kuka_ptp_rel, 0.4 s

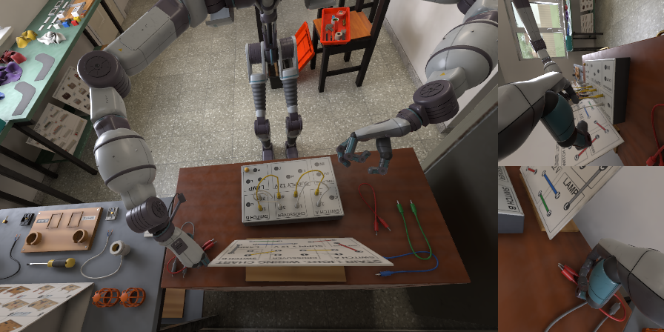R joints 113 44 -114 67 117 -32 -29, 902 -316 -2, 1 0 -100, 79 61 0, 0, tips 25 49 133, 29 63 134, 9 56 79. L joints 96 69 -82 110 -46 31 53, 720 203 165, 75 -37 -54, 42 91 -4, 28, tips 24 -24 134, 24 -92 135, 9 -54 93. Torso joints 463. Base. Camera 1030 -27 799, -49 -12 -86, 3 99 -16

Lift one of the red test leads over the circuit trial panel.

R: PTP_REL {A1 1.20, A2 0.78, A3 -0.19, A4 1.55, A5 -0.82, A6 -0.52, A7 1.07}
R: GRIP(0.2)
L: PTP_REL {A1 0.01, A2 0.07, A3 0.00, A4 0.11, A5 -0.02, A6 -0.04, A7 0.02}
L: GRIP(28.6)
